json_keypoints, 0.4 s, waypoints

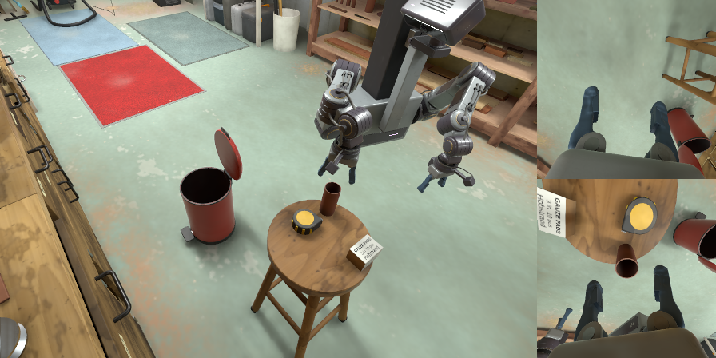R 353 -373 816, -3 -2 -100, -59 -81 4, 71. L 368 23 662, 0 0 -100, 0 -100 0, 72. Base. Camera 820 -748 1381, -65 24 -72, 32 95 3
{"right": {"points": [356.8, -370.5, 935.5, 379.4, -335.9, 814.0, 326.0, -409.8, 817.2]}, "left": {"points": [367.8, 22.4, 781.6, 367.7, -23.4, 661.5, 367.7, 68.6, 661.6]}, "base": [0.0, 0.0, 0.000]}

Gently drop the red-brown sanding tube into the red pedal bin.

{"right": {"points": [336.5, -358.3, 904.0, 364.8, -321.8, 784.3, 308.9, -393.8, 783.8]}, "left": {"points": [367.7, 22.6, 781.5, 367.6, -23.4, 661.5, 367.5, 68.6, 661.5]}, "base": [-0.1, 0.0, 0.000]}
